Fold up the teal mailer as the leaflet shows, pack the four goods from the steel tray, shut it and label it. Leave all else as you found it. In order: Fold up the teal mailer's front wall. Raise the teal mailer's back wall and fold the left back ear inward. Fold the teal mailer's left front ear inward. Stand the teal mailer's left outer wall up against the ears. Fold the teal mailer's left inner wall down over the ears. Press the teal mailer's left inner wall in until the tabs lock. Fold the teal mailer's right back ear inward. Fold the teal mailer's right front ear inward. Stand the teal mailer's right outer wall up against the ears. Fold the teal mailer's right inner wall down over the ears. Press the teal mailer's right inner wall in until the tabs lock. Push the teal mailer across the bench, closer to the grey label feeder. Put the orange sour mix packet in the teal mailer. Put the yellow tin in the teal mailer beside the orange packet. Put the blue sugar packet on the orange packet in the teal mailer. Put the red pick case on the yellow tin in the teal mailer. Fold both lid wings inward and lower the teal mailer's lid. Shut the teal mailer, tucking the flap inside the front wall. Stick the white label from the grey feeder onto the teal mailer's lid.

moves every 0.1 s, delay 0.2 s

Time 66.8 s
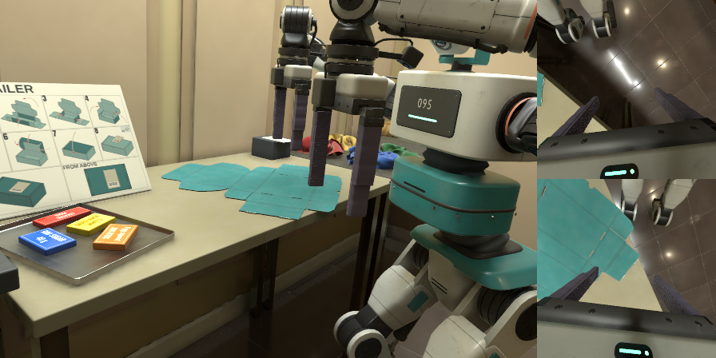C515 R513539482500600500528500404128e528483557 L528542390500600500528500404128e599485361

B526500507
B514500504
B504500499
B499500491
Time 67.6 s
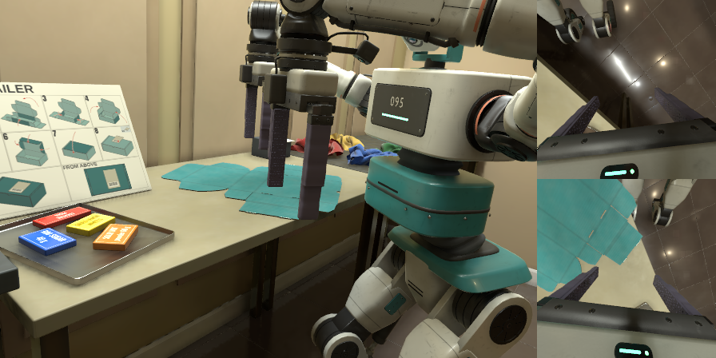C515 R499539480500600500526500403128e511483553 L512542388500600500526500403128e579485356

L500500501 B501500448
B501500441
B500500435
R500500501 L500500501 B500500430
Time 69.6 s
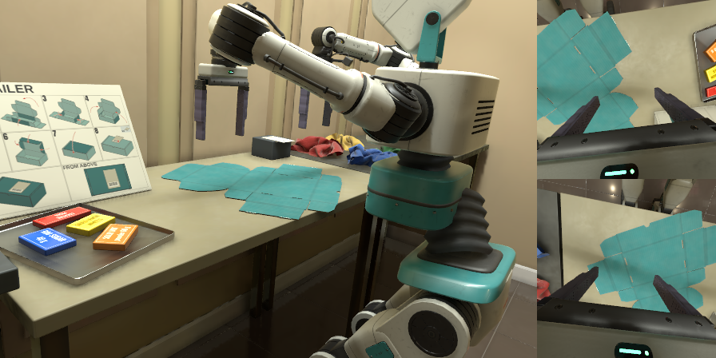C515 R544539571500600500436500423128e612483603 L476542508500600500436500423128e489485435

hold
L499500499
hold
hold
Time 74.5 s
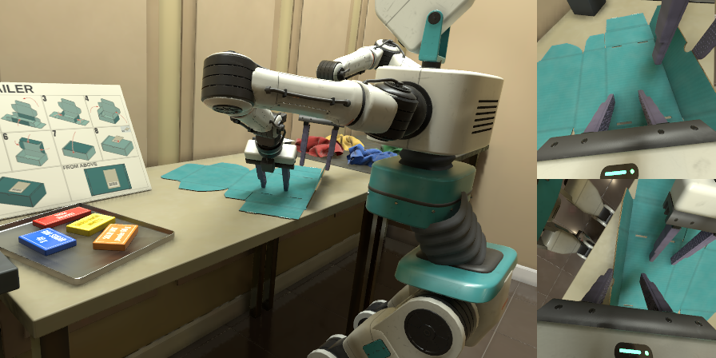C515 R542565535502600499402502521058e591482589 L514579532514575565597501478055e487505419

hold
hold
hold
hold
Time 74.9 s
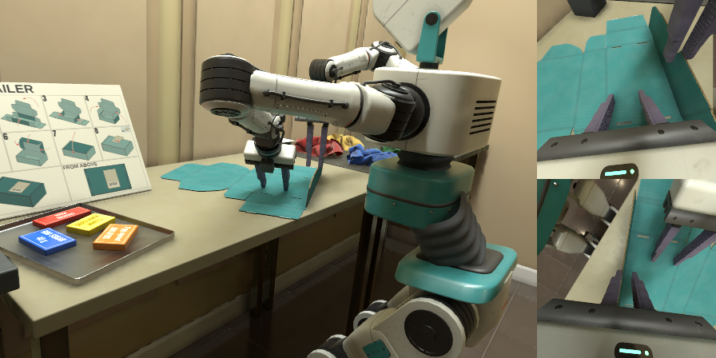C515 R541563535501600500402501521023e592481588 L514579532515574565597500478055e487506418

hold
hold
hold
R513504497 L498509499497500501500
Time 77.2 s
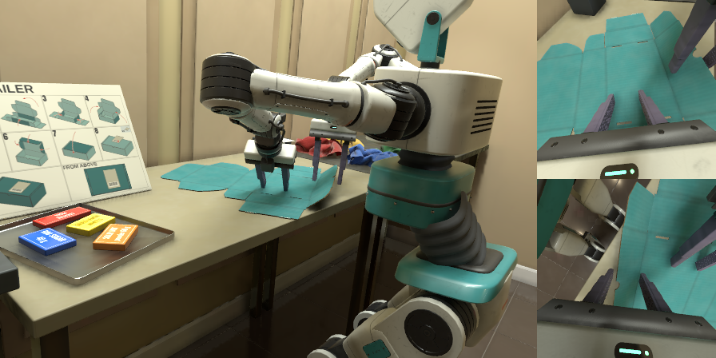C515 R551573533499600500403499522061e594484591 L514579532515575565597500478055e487505419

R481489505501500505500
R478490506501500505500
R476495507500500503500
R476504507500500500460
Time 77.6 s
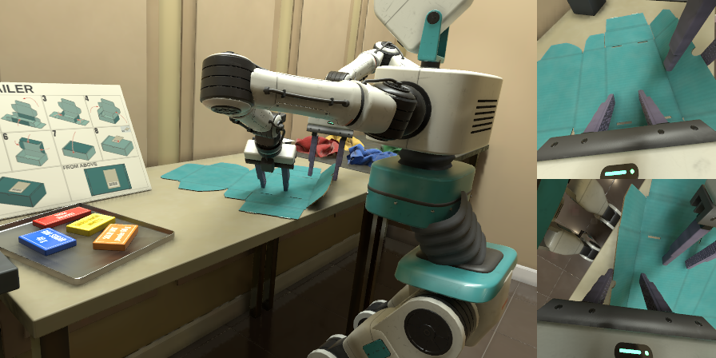C515 R546569534494600501403494521062e594481590 L514579532515575565597500478055e487505419

R485517505499500498500
R494527503499500497500
R504533501499500496500
R511531499499500496500
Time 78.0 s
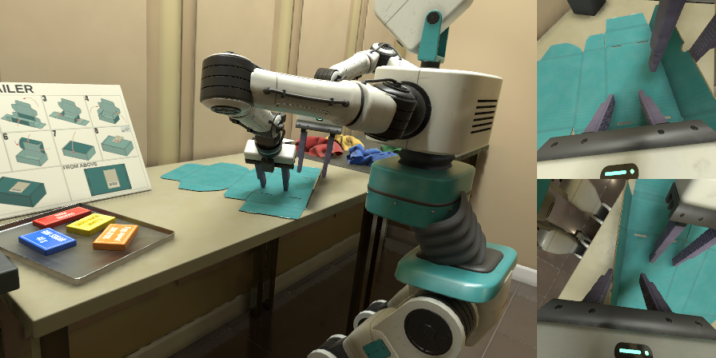C515 R539572536496600500402496521061e590485589 L514579532515575565597500478055e487505419

R508520499
R503508500
hold
R499503501500500499478
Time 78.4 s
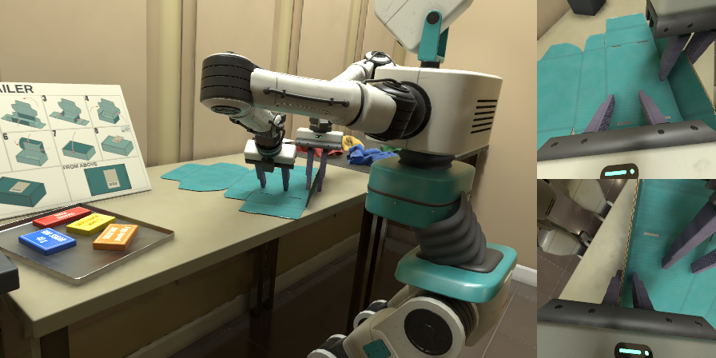C515 R543581535499600500402499521022e589489590 L514579532515575564597500478055e487505419

hold
hold
hold
hold
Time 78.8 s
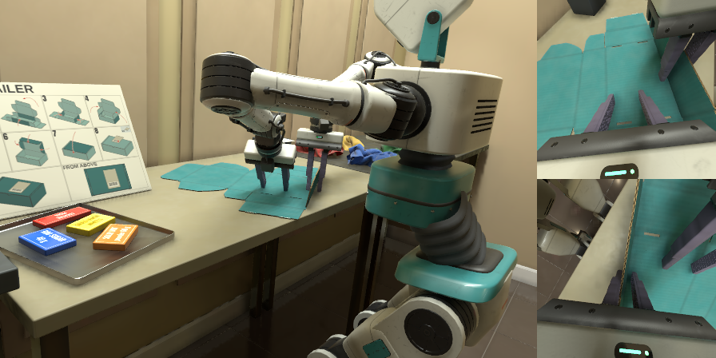C515 R543581536499600500402499521010e589489590 L514579532515575565597500478055e487505419

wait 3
L497500498
L496487497496500501460
R502503499499503499500 L492481497500503500460
R504502497500506500500 L488486495504506499460
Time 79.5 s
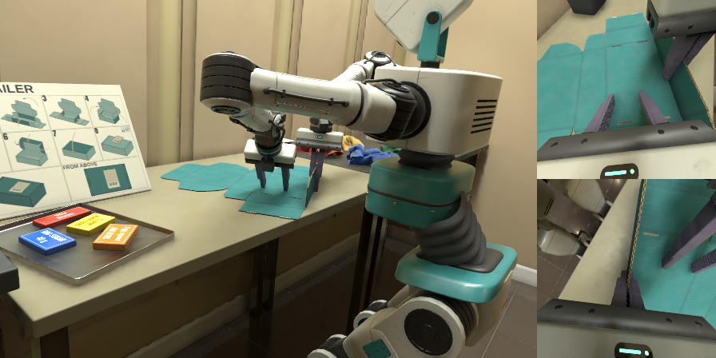C515 R542581536499600500402499522002e589489590 L513579531515577563598500478056e487504419

R505502494499510499500 L484491496505509499500
R506501493499512499500 L483493498505511498461
R505501493499513499500e497495495 L479495501506511497500
R504501493499513499500 L475498502507512497500
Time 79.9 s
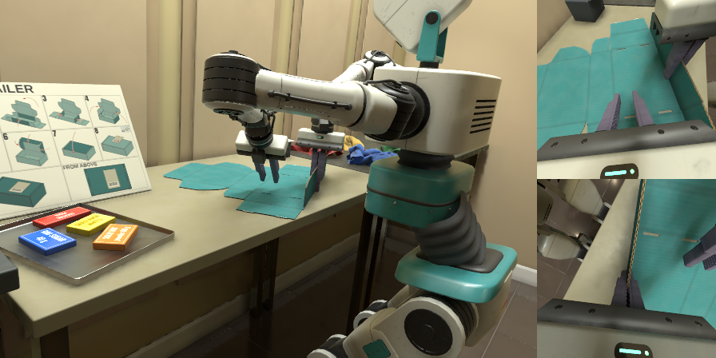C515 R544581534499600500405499531002e588488589 L508573529522573564595500468016e489506412

R504501493499513499500 L474499505507512497500
R504501493499512499500 L474499509507512496500
R504501494499512499500 L474499512507512496500
R503501494499512500500 L474499514507512496500
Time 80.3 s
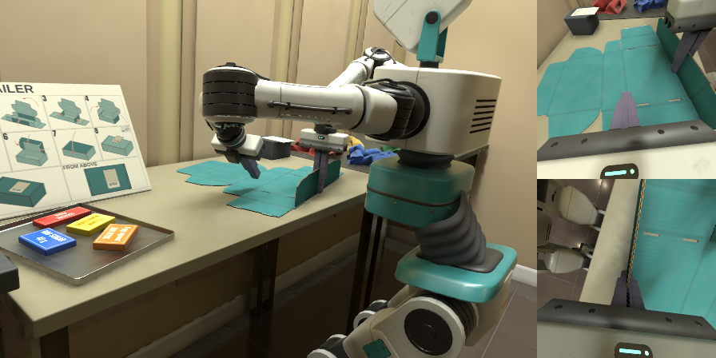C515 R546581531499600500412499548002e587486587 L497571531537565566588499452000e488511416

R503501494499512500500 L475499517507511496500
R503501494499512499500 L476501520506511495500e492511545
R502501496499511499500 L475502520506509495500
R502500498499508500500 L475504518506507496500
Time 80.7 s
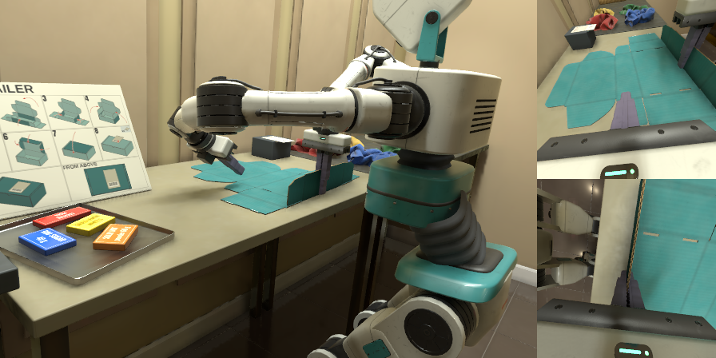C515 R547581528499600500422499562002e586484585 L486571537553555564577499436000e483517432

R502492499496505503500 L481517512
R501483500493502507500 L487527508501500499500
R501479501491500508500 L493520503
R501480501491500508500 L500507503
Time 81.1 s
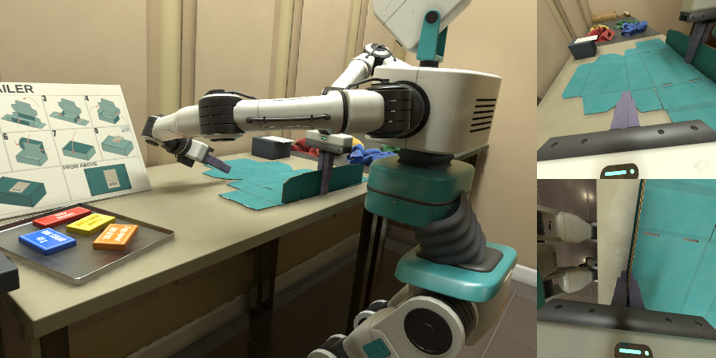C515 R548580528498600499428499570002e588483586 L477574543562548562571500429000e483523446

R501488501494500505500 L515501510
L530502519
L536502525
R499502499 L534501526e500497506
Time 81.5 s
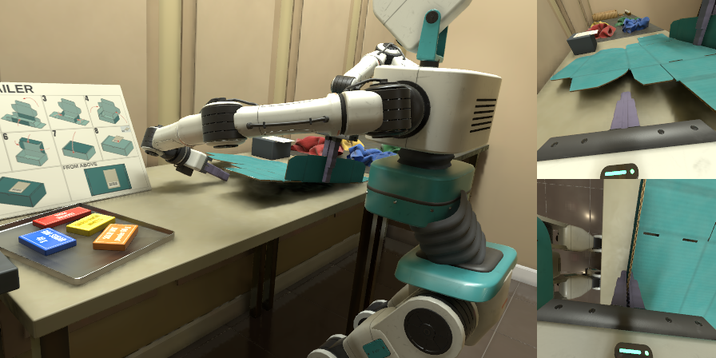C515 R548572528488599488428499570002e598482594 L481579547562547563571500430000e483526448

R498512498503500496500 L521500517
R497523497506500492500e471503479 L507500505
R498524497505499489500e472507481 L500500500500500500500
R500519499502499490500e479514488
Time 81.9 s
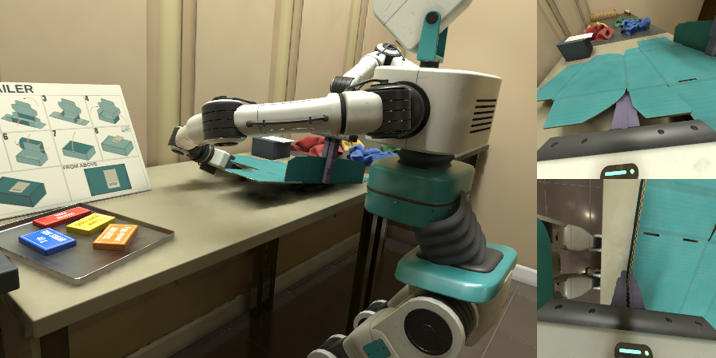C515 R548574528490599491429500570002e595482592 L492579556562548563571500430000e483525450

R502517499499498492500
R502516499
R503514499
hold
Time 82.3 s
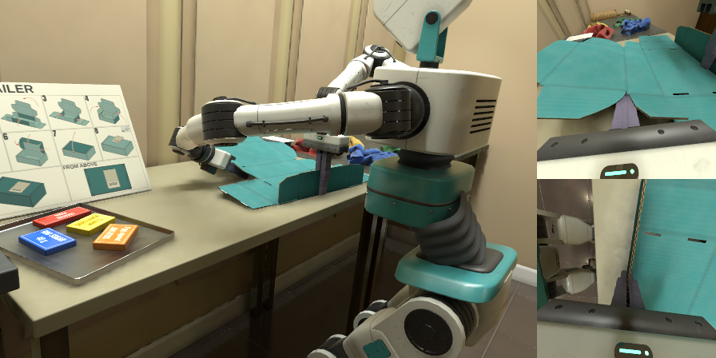C515 R547581528503600497430504571002e586485585 L492579556562547563571500430000e483525450

hold
hold
L504489501
L507479501
L510472497
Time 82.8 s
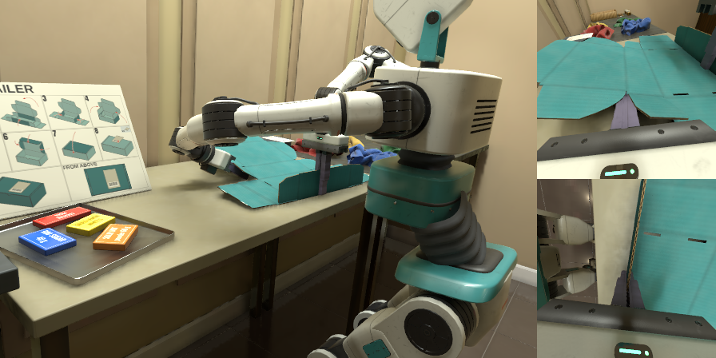C515 R547581528503600497430504571002e586485586 L492579556562547563572500430000e483524449

L513471493
L517474488
L520480485
L522486483
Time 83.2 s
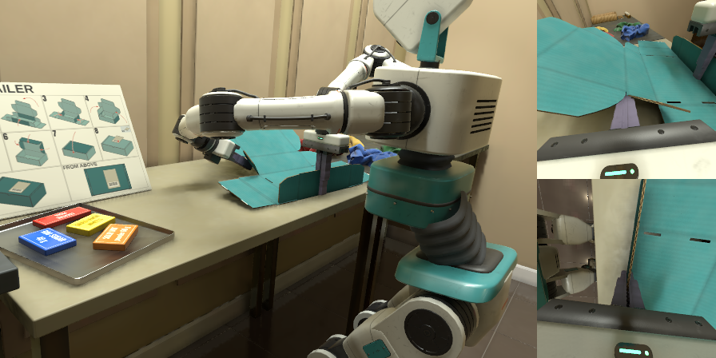C515 R547581528502600498430502571002e586485585 L495568553561548563572500431000e482519441

L522491483e501490479
R503515499496498497500 L520494485
L514498488
L509499493
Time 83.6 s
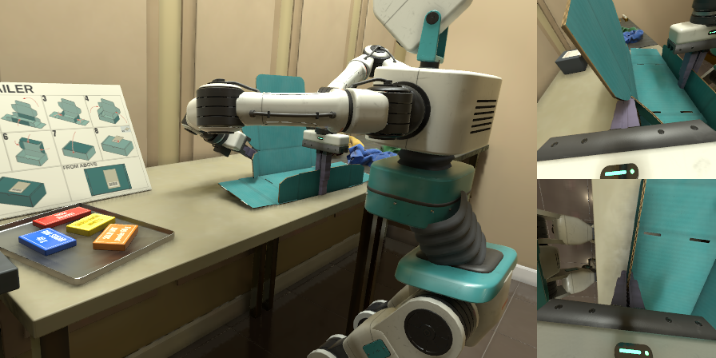C515 R547581528502600498430503571002e586485585 L504563546561548563572500430000e483515432

L504501496
L489505498
R503515499497498498500 L473510497
R502515500500499500500 L468515492
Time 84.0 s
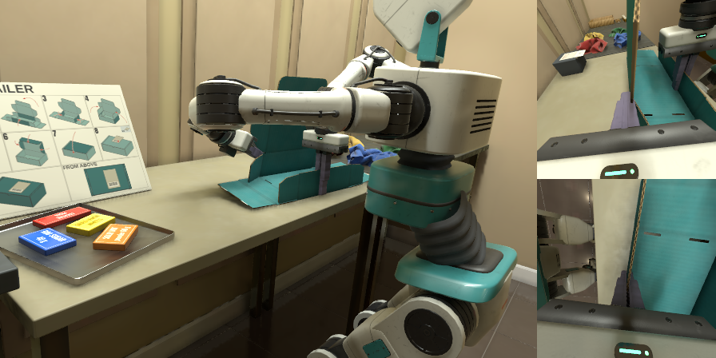C515 R547581528503600497430504571002e586485585 L505563544561547564572501430000e483516431

R502515500503499503500 L473520488
L476522485
R502515500500499500500 L479520485
L496506487
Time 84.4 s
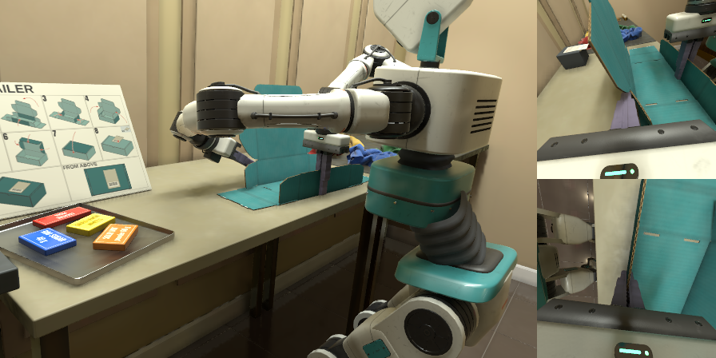C515 R547581527499600501429499571002e586484584 L493570540562547563571500430000e483520432

L514492489
L524485497
L522486503499500501500
L501495496495500504500e500486496
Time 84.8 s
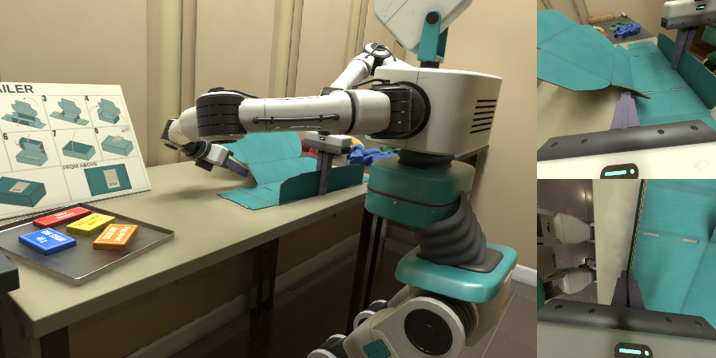C515 R547581527499600501429499571002e586484584 L494570535561548563572500430000e484519426

L477505483491501509500
L472510469488501513500
L481511460486500514500
L499507455486500514500
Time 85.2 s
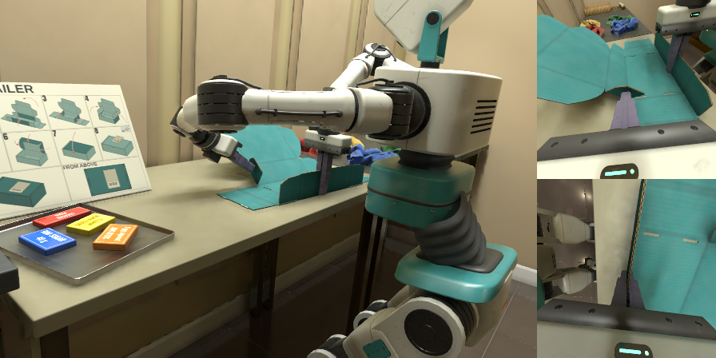C515 R547581527499600501429499571002e586484584 L492569530556559557571500430000e485513423

L516505453487500512500
L528503456492500507500
L534503459
L537503461
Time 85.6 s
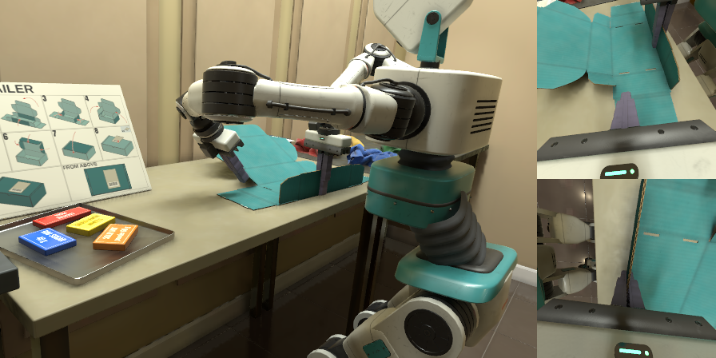C515 R547581527499600501429499571002e586484584 L495572510543579544572500430000e492509407

L537502463
L534501466
L531501472
L527503494
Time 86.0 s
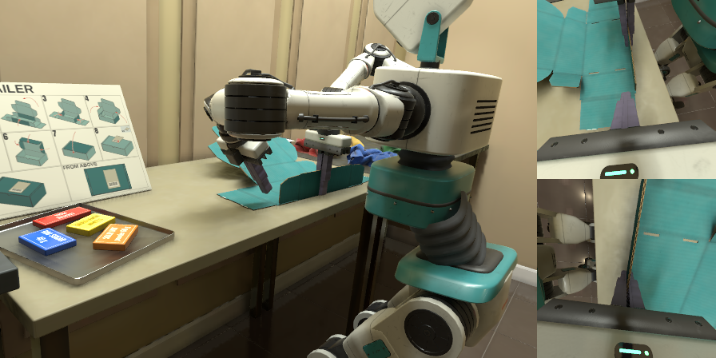C515 R547581527499600501429499571002e586484584 L512572493542580544572500430000e504513390

L523504516
L521503526
L518503527501501499500
L502502525504500496500e486495518
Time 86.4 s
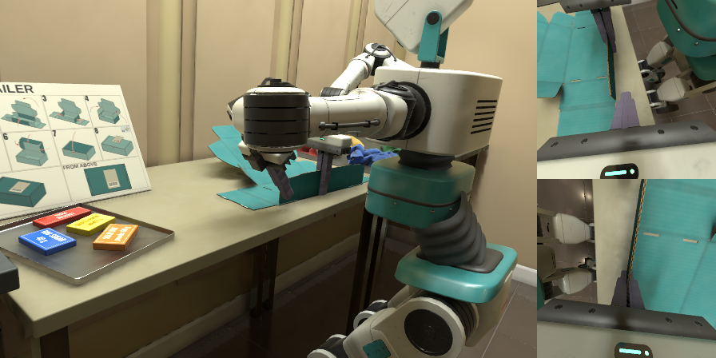C515 R547581527499600501429499571002e586484584 L523573494543579543572500430000e503513392

Re497506501 L486501524508500492500e491496513
L483501526510500490500
L486503531510499490500
L493503538511496489500
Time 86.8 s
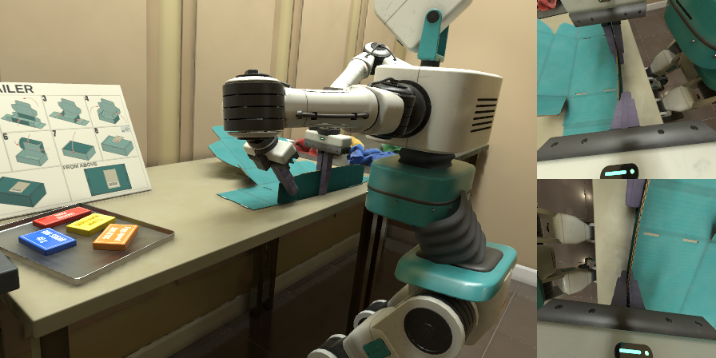C515 R547581527500600500429499571002e586484584 L524573503549573548570499428000e497512399

L505502532510498489500
L514500525508499492500
L521500520505499495500
L527500512
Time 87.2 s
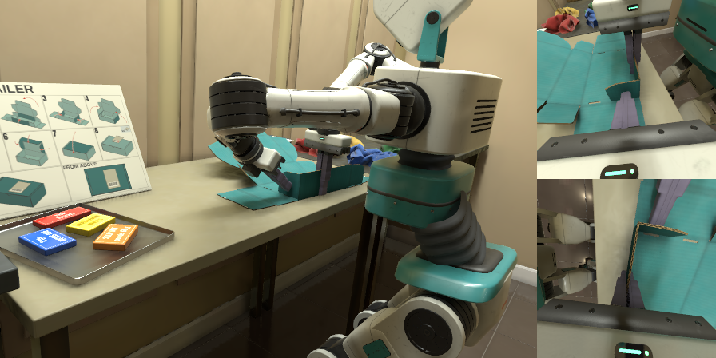C515 R547581527499600501429499571002e586483584 L523574517558557557571499429000e491514408

L528500504
L518500500
L502501499
L480501495498500502500e501495496
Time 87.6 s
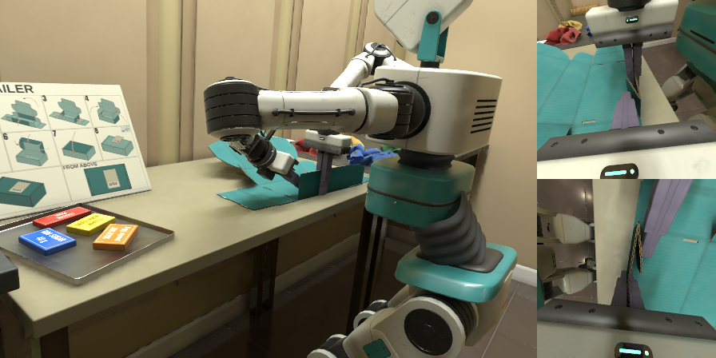C515 R547581527499600501429499571002e586483584 L534574522559554560571500430000e490515410

L458501490495500505500e504492494
L448498484491500509500e504489493
L449495479488500512500
L451495475488500513500
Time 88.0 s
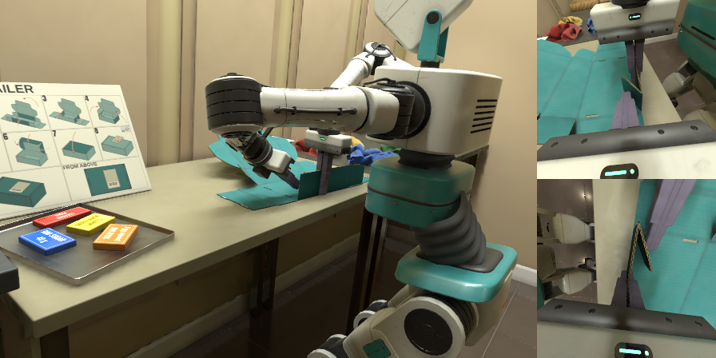C515 R547581527499600501429499571002e586483584 L523574518556560557571500430000e492512407

L451497477489500512540
L452500493492500508540
L453501512495500504540
L456503527497500501540e484492539
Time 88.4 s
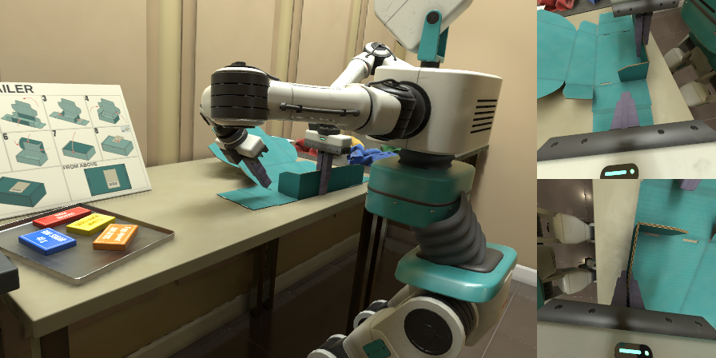C515 R547581527499600501429499571002e586483584 L502571508544577546572500430000e492508407

L459503536499500500540e484492547
L460503540500500501540
L462505540500500501540
L465513536500500500540
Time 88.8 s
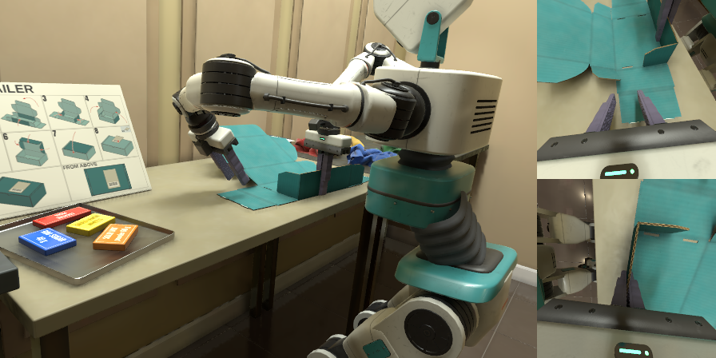C515 R547581527499600501429499571002e586483584 L483572519544579543571499430071e485506426

L469519531501499500527
L481515518501499501500
L493506507
hold
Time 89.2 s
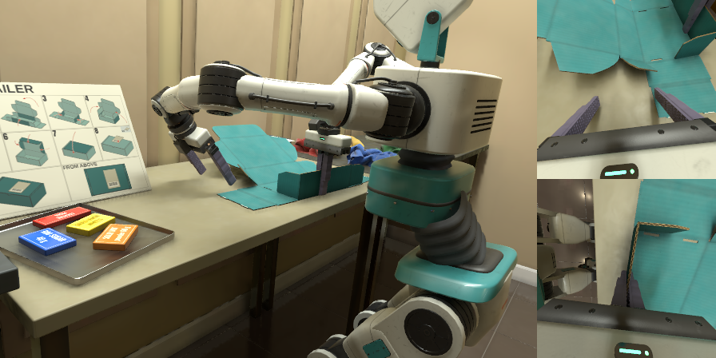C515 R547581527499600501429499571002e586483584 L469577533544579543571499430128e482510444

hold
hold
hold
L499502501
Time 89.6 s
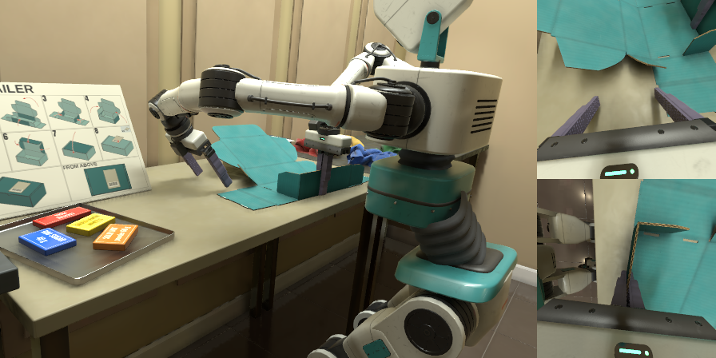C515 R547581527499600501429499571002e586483584 L469578534543579544571500430128e482510444

L498502501
hold
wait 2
R503501501495499503500 L499502501503500496500
R504487501491499508500 L499502501507500492500
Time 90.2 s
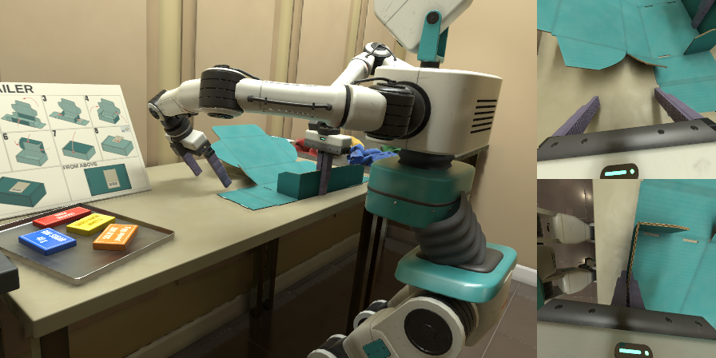C515 R547581527499600501429499571002e586483584 L468578534543579544571500430128e482510444

R503474502488500511500 L500500500509500491500
R502470501488500511500 L503499498510500490500
R501481501492500507500 L512502488511500488500
R500496500497500501500 L521504479512500487500
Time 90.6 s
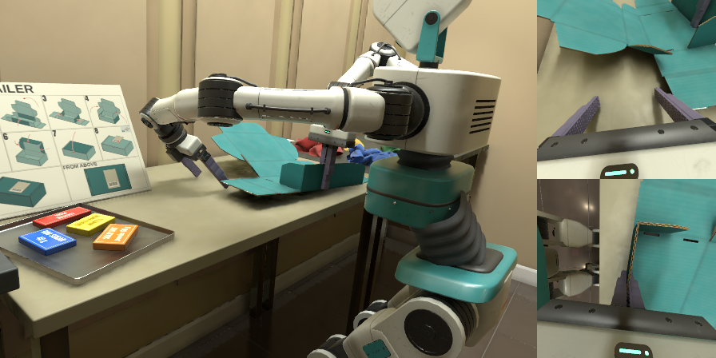C515 R548574528489599490429500570002e599481594 L468578534551569552571500430128e482517443

R498513497504500495500 L521502488508500491500e503508476
R497526496508500491500 L517500505503500497500
R497528498508500491500 L515500514
R498523499506500493500 L515500515
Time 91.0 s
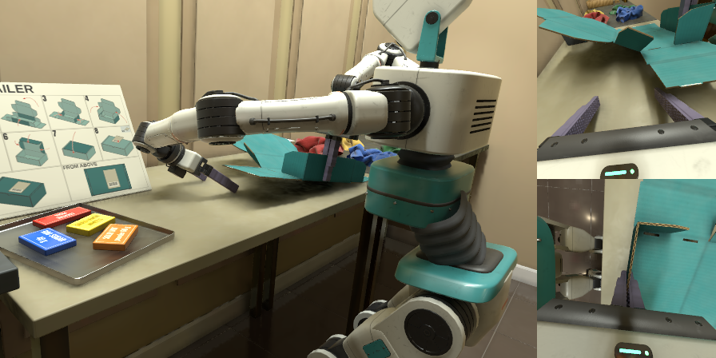C515 R548574528492599491429500570002e592482590 L476579529559553560571500430128e483521434

R500518499 L516499516
R500514499 L516497516
R500502500501500499500 L495500495
hold
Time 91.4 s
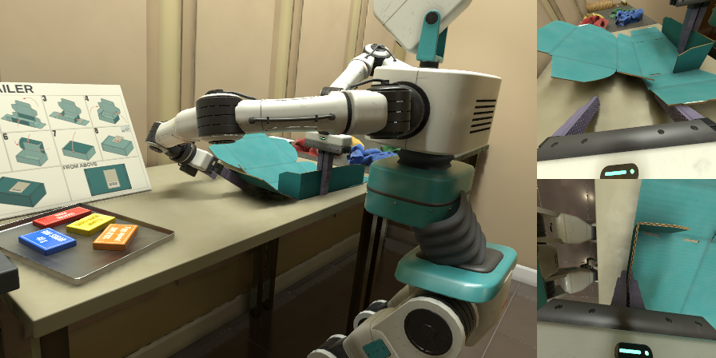C515 R547581527499600499429500571002e587484585 L483578536560553560571500430128e483521436

R500501500
L501501501
hold
hold
